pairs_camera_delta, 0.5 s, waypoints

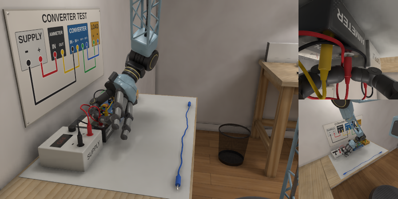R -161 67 791, -51 79 -34, 75 22 -63, 6, tips 0 -17 156, 30 101 173, 0 12 159, -30 107 171. Camera 408, 0 -94 -35

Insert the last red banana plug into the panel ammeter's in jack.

position x=+0 y=+11 z=+4 rotation rx=+0.0 ry=+0.1 rz=+0.1 grip=-6 thumb thumb_x=+0 thumb_y=+16 thumb_z=-10 index index_x=+0 index_y=-6 index_z=+2 middle middle_x=+0 middle_y=-26 middle_z=-18 ring ring_x=+0 ring_y=+2 ring_z=-1
